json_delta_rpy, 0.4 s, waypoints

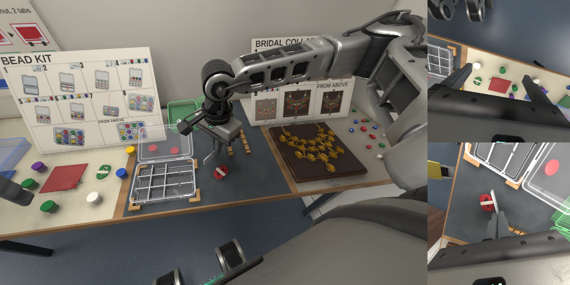R 375 -152 78, 1 0 -100, 90 43 0, 2. L 350 283 172, 0 0 -100, 19 98 0, 110. Base. Head -23 49. Camera 112 -31 436, 61 -26 -75, -39 -92 0

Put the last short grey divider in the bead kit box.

{"right": {"position": {"x": -8.5, "y": 65.1, "z": 0.2}, "rotation": {"roll": -0.1, "pitch": 0.0, "yaw": 25.5}, "grip": 0.00}, "left": {"position": {"x": 0.0, "y": -0.1, "z": 0.2}, "rotation": {"roll": -0.1, "pitch": -0.1, "yaw": 0.0}}}
